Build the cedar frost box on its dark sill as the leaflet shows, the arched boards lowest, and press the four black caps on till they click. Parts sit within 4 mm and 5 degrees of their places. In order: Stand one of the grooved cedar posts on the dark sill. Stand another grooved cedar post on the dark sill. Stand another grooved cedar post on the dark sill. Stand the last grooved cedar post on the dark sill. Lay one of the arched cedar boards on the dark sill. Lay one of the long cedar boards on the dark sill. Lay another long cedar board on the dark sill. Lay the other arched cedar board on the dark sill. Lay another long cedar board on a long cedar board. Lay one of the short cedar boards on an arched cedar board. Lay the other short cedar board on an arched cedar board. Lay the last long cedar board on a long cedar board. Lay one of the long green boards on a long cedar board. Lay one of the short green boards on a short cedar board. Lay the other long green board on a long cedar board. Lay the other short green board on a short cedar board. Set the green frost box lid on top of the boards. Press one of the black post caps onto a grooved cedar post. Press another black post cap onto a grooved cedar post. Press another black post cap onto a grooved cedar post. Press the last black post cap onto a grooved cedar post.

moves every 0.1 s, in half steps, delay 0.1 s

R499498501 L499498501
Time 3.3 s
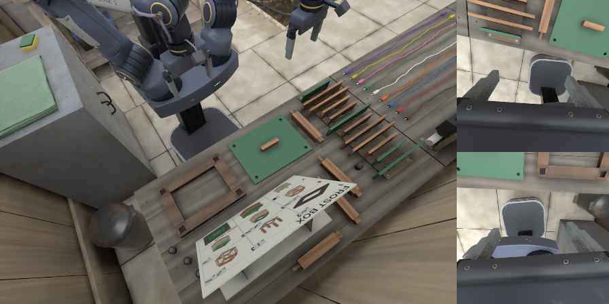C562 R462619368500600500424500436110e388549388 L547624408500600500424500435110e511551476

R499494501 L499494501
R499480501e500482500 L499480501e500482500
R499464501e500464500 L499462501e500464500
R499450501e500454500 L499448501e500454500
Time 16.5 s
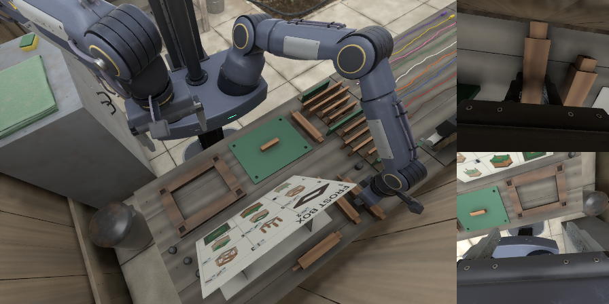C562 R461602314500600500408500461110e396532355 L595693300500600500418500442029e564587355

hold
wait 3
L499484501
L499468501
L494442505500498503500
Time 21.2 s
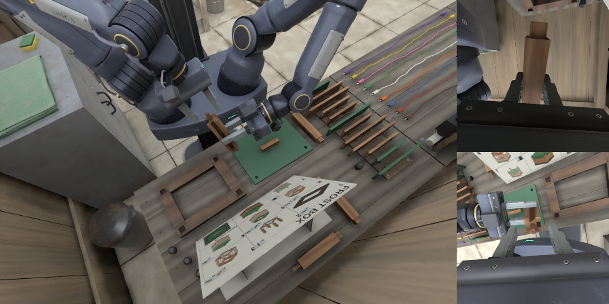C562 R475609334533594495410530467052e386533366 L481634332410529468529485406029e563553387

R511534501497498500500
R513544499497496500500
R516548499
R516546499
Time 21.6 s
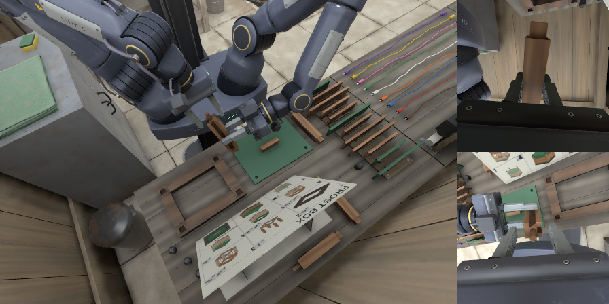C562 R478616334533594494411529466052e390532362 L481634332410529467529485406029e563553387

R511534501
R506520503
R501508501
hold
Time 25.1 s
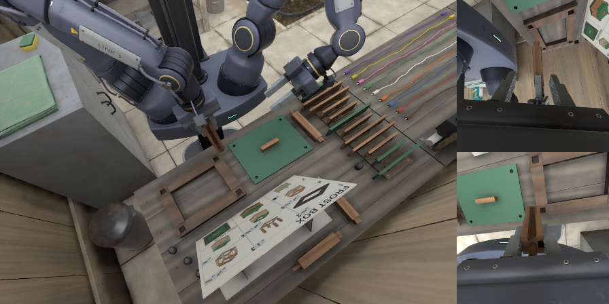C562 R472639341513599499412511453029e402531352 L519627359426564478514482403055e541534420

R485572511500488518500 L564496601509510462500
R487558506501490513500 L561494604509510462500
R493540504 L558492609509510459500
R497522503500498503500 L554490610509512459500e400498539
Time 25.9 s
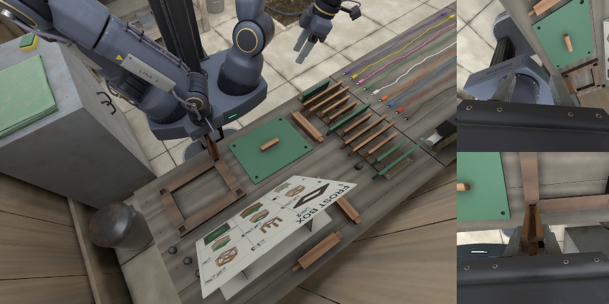C562 R469656342500600500416500446029e422535340 L544622401470595492494490401055e504531440

L536468597509510462500
L531466588509510465500
L522472569506508473500
L515480546505506482500
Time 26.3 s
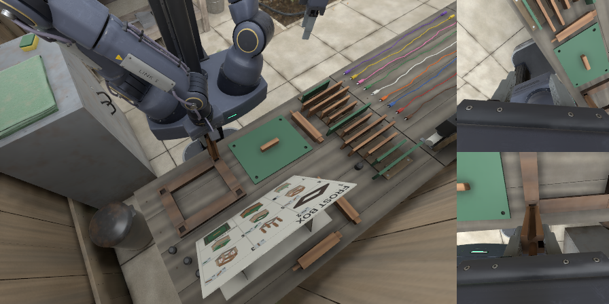C562 R469656343500600500416500446029e422535340 L551616420494600498486498401055e485537445

L509488522
hold
hold
hold
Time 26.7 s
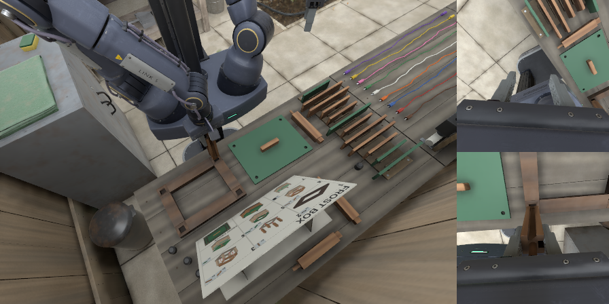C562 R469656343500600500416500446029e422535340 L553614424500600500484500401055e480539446

hold
hold
hold
L500502500
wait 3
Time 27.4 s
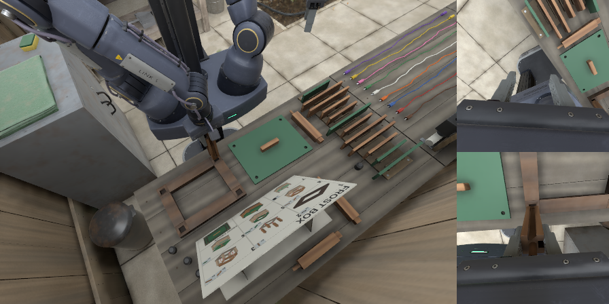C562 R469656343500600500416500446029e422535340 L553615424500600500484500401055e480539446

hold
R502500496
R502502496497500500500
R500504497
R499508501
R500510500
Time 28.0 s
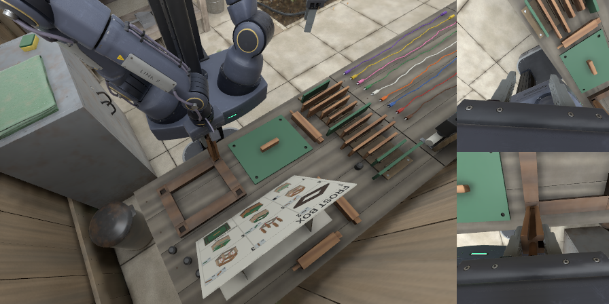C562 R469656342500600499416499446029e423535340 L553615424500600500484500401055e480539446

R500510500
R500508500
R499508501
R497510500
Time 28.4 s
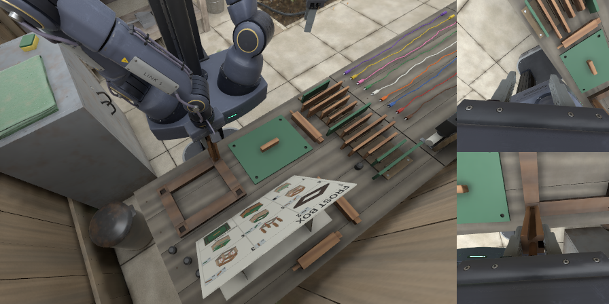C562 R470658342500600499416500446029e425535339 L553615424500600500484500401055e480539446

R497510500500500500500
R500510500
R500510500
R500510500
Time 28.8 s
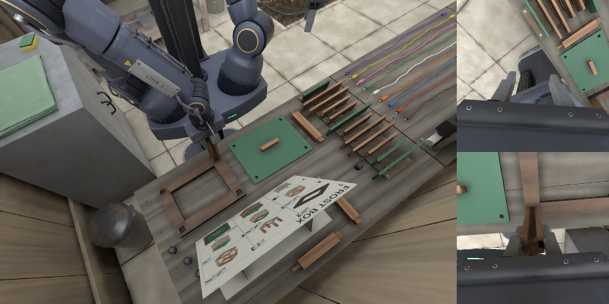C562 R469661342501600499416500446029e427536338 L553615424500600500484500401055e480539446

R497508500
R497508500
R499508501
R499500501
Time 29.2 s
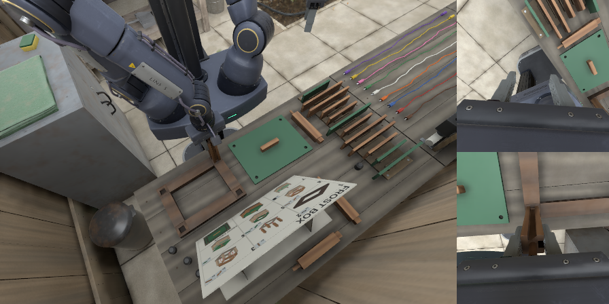C562 R470662342500600499416500446029e429537337 L553615424500600500484500401055e480539446

hold
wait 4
R499500499500500500527
hold
hold
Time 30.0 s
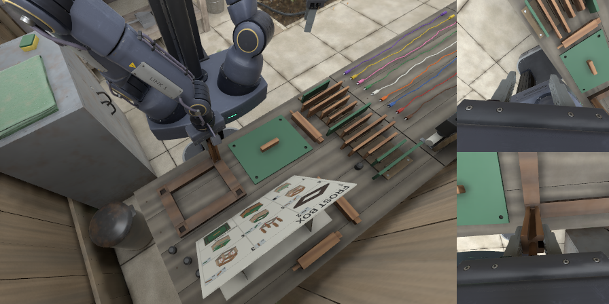C562 R469662342500600499416500446029e429537338 L553615424500600500484500401055e480539446

hold
hold
hold
hold
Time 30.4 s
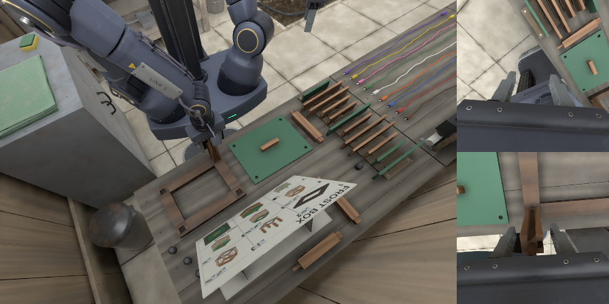C562 R469662342500600499416500446056e429537337 L553615424500600500484500401055e480539446

R499498501
hold
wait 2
R500488500
R500472500
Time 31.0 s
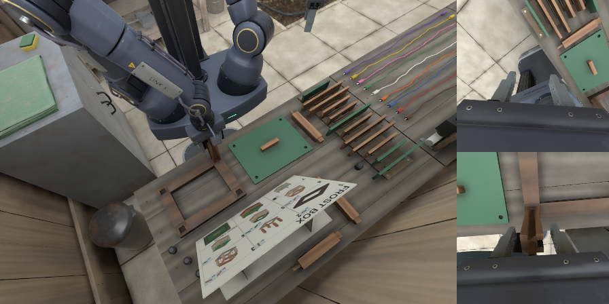C562 R469662342500600499416500446056e429536338 L553615424500600500484500401055e480539446

R499450501
R500432500500500500492
R507416499
R520414498499500499500
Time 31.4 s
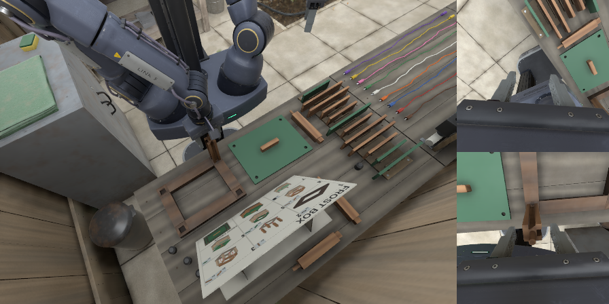C562 R469653342501600499416500446056e419534341 L553615424500600500484500401055e480539446

R543424499494500497500
R567440499493500495500
R589462503493500495500
R602484508493502495500
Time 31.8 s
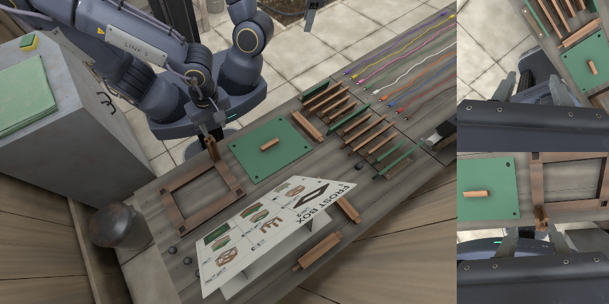C562 R478637341503600496416500446048e414532347 L553615424500600500484500401055e480539446

R610502514493502495500
R610514517493500495500
R605522518493500495500
R602526521495500494500
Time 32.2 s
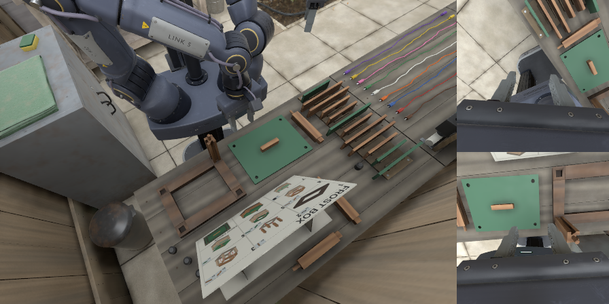C562 R500636344505599491416499446048e432534344 L553615424500600500484500401055e480539446

R602532524495500494500
R601536525496500496500
R599538526494500497500
R596542529494500497500e591550520
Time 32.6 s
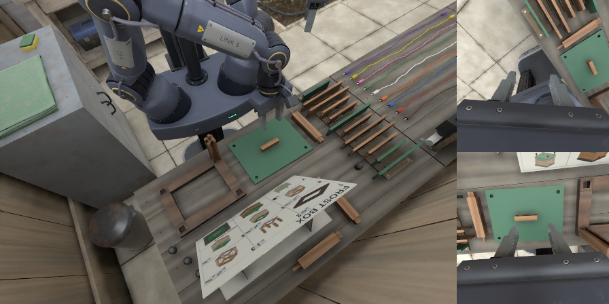C562 R522643348507599487415500447048e453541346 L553615424500600500484500401055e480539446

R593546532495500494500
R593548535495500494500
R591550539495500494500
R586552541495500494500
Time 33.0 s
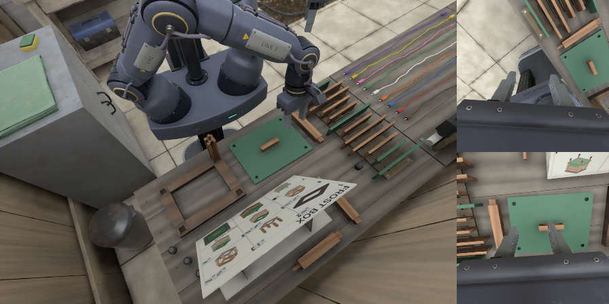C562 R542652354509598484415499447048e471552351 L553615424500600500484500401055e480539446

R580556547495500494500
R571558549495500494500
R557558545496500496500
R541552536496500496500
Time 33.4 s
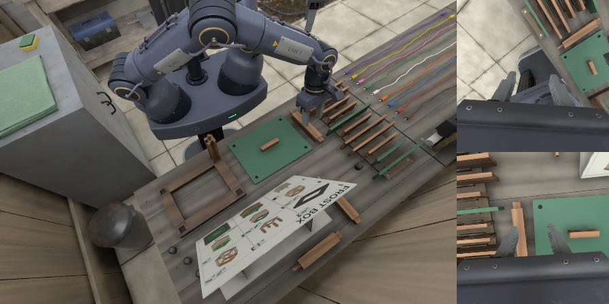C562 R559664364512597480415499447048e486566361 L553615424500600500484500401055e480539446

R524540524
R511526512
R503512503
hold
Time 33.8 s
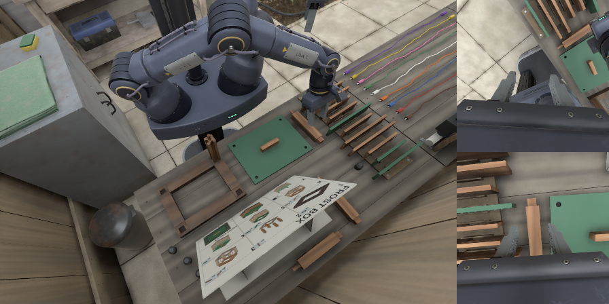C562 R565673369513597478415500447048e492575367 L553615424500600500484500401055e480539446

hold
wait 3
R497498497
hold
hold
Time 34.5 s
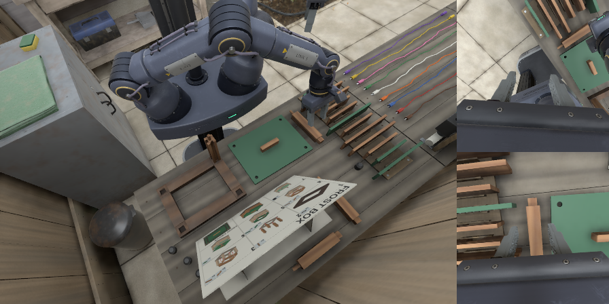C562 R566673369514597478415500447048e492576367 L553615424500600500484500401055e480539446

hold
R497514500
R497530500
R496552498
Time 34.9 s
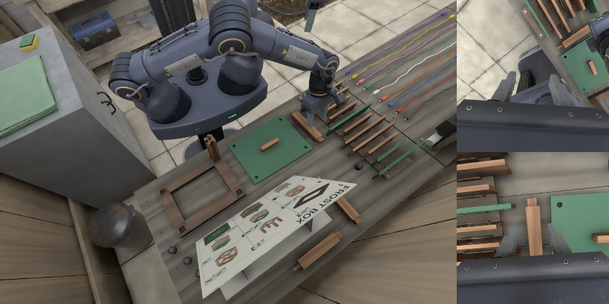C562 R565675369514597478415500447048e492576367 L553615424500600500484500401055e480539446

R497564497e516540499
R499568499e517546501
R499560499e515542502
R497542500e511530503
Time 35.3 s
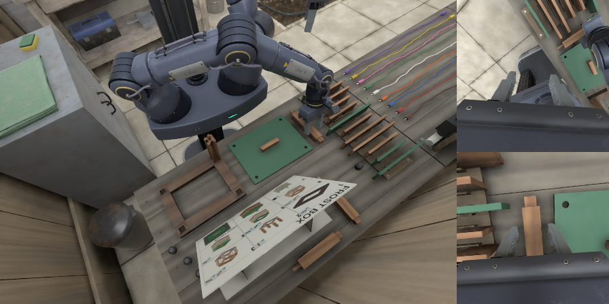C562 R565688368513597478415500447048e495584367 L553615424500600500484500401055e480539446

R497526500e507520502
R499510501e503510500
hold
hold
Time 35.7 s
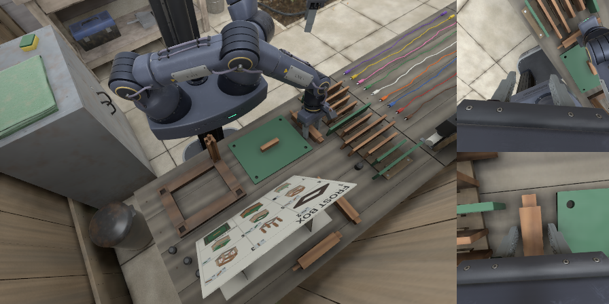C562 R565693368514597478415500447048e497588367 L553615424500600500484500401055e480539446

R497498500499500499460
R499498501499500499460
R500498500500500500460
R499498499500500500460
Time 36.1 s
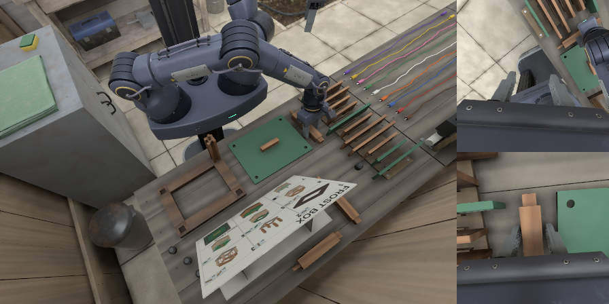C562 R565693368514596478415500447034e497588368 L553615424500600500484500401055e480539446

hold
R497498500
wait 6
R499486501 L506496486500504500500
R497470500 L520494468499508501500
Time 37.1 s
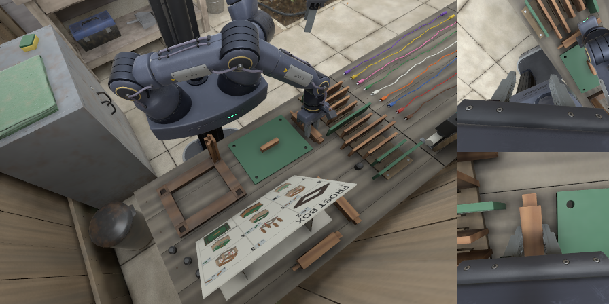C562 R565693368514596478415500447029e497588367 L553615424500600500484500401055e480539446

R492450491503500500500 L537494445497514503500
R486438478504502502500 L548494425496520501500
R474434456507506499500 L553496406496522501500
R459442437510508499500 L552500397494524503500
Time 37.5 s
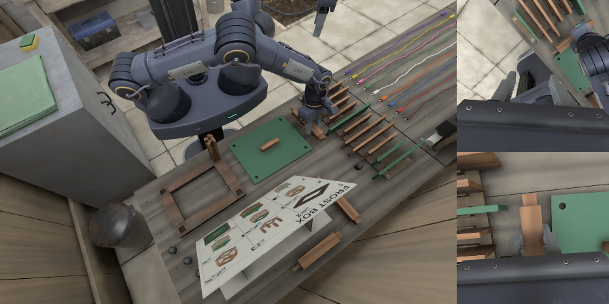C562 R564684366514597479415501447029e494581365 L560614414498600499475498403055e492535445

R449450422513510496500 L547508393494524503500
R443454416514510498500 L542514392494524503500
R439454418516510497500 L535520393494524503500
R438456419517512498500 L530524393494524503500
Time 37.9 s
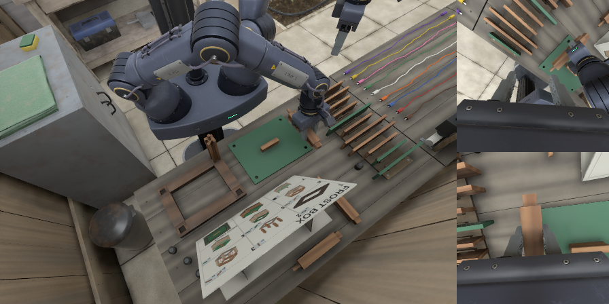C562 R554673351515598486412507453029e484568350 L570615392495600496458494409055e514531439

R435456419517514498500e425464414 L526532391493524501500
R433458423519514497500 L520536393494522500500
R429456424519512497500 L515542395496520501500
R426456424519514497500 L513546394494520503500
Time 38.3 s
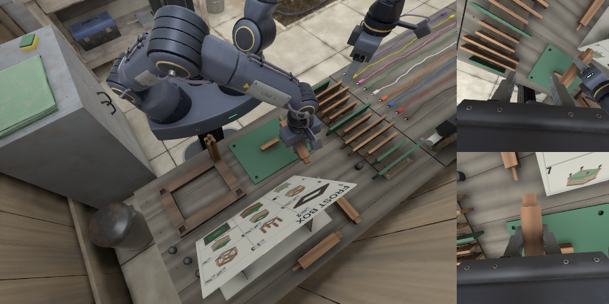C562 R541664335517599497408515463029e469559333 L576622369492600494444490418055e533532427

R423460429521514497500 L510550397494520503500
R420462432523516496500 L507554400496520501500
R417464438523516496500 L502556401496518501500
R413464439523518496500 L501560402494516500500
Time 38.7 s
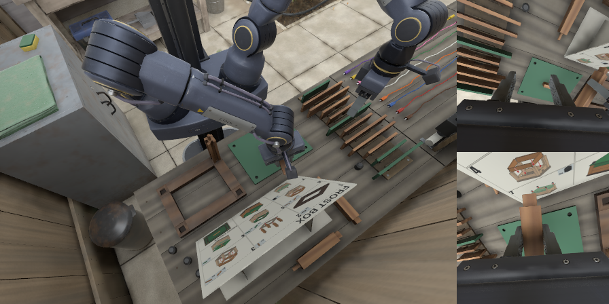C562 R526656320520597510406522475029e449555320 L578632347489599493433487427055e549537411

R409468444526518496500e396502459 L499562406494516500500
R405472448529520496500 L498566405496516501500
R403476452530522494500 L496568406496516501500
R402480459530522494500 L495570408496516501500
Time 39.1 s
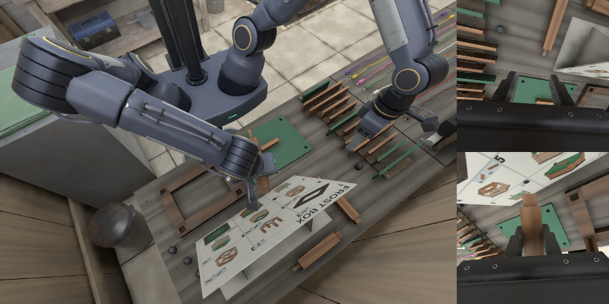C562 R507649308526593524405529493029e427554313 L578646327487599491425484436055e560547394

R404484468532522493500 L493570412496514501500
R402490472532522493500 L493572412496514501500
R409496480532522493500 L495568426497512500500
R412500483532522493500 L496564442497510500500
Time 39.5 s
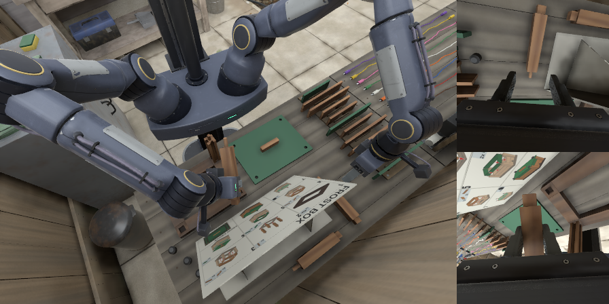C562 R487646301536585539407533515029e407556311 L577661307484598491419482445055e566561376

R417506486532522493500e435528494 L496548466e512550465
R421512487531522496500e441532491 L497530484
R427516490533522495500 L500514497
R430520491532522493500
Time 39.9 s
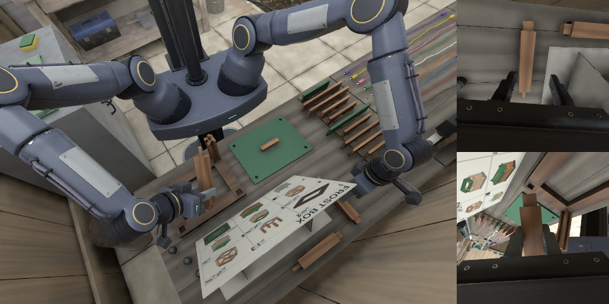C562 R469647297548572550413531537029e393560311 L576672298483598491416481449055e568572368

R435524488532522493500
R443528487530522494500
R449534482533524495500
R456534478532522493500
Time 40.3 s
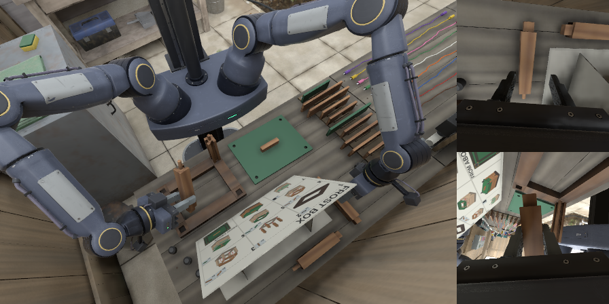C562 R456652295560557556422525558029e383568309 L576673298484598490416481449055e568572368

R460538471532522493500
R466540466530524494500
R477542459530522494500
R483544454530522494500
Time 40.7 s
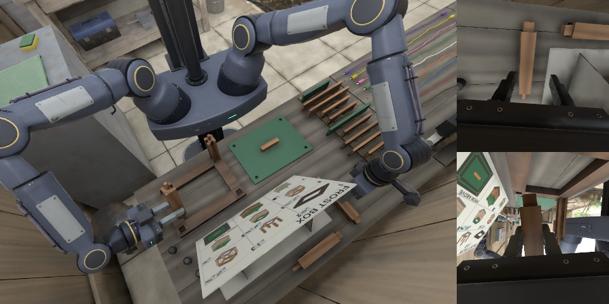C562 R447660289572541556434513574029e378581305 L576672298484598490416481449055e568572368

R490546456524518494500
R493544466519514497500
R498534480510508499500
R500522492
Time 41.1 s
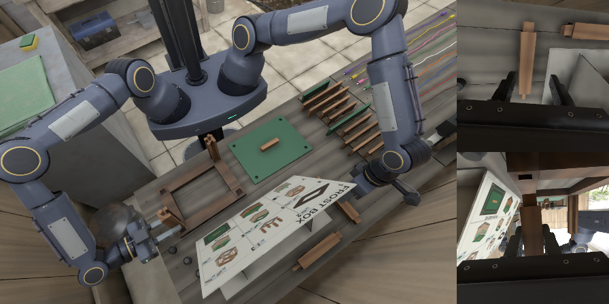C562 R444670280580528553445501583029e378597300 L576672298484598490416481449055e568572368

R500510500
hold
hold
hold
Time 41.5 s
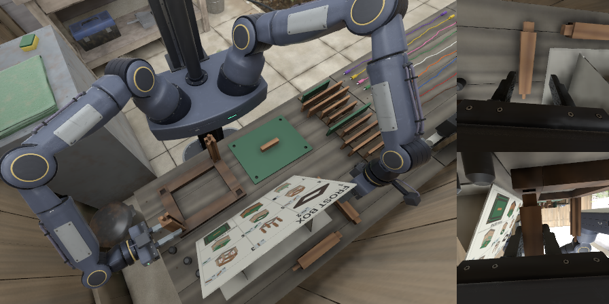C562 R444673279581527552446500584029e378601299 L576672298484598490416481449055e568572368

hold
R501498501
R503498503 L500498503
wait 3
R500502503501500499500
R500506503
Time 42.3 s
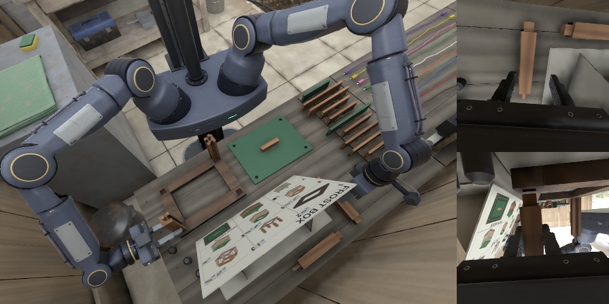C562 R445673279581527552446500584029e378601299 L576672298484598490416481449055e568572368

R500508503
R501508501
R501510501
R500510503
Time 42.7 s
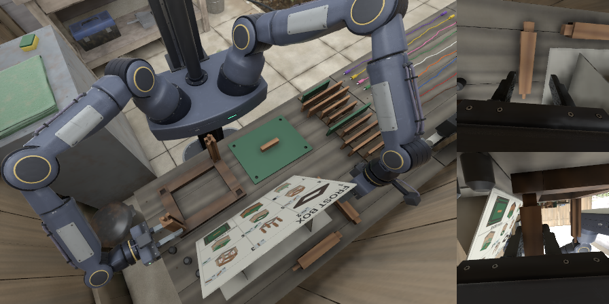C562 R445675279581526552446500584029e378603299 L576672298484598490416481449055e568572368

R500512503
R500510503
R500510503
R500510503
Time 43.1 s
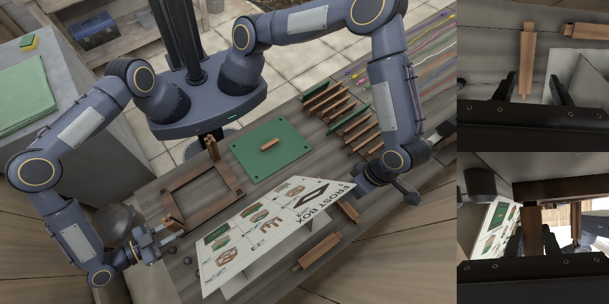C562 R445677279581526552446500584029e379605299 L576672298484598490416481449055e568572368

R500510503
R500510503
R500510503500500500500
R500498503
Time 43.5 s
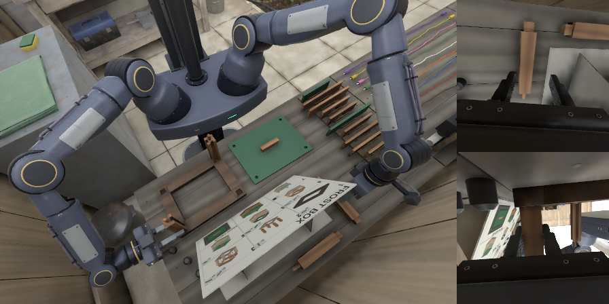C562 R445679279581526552446500584029e379606298 L576672299484598490416481449055e568572368

hold
hold
hold
hold
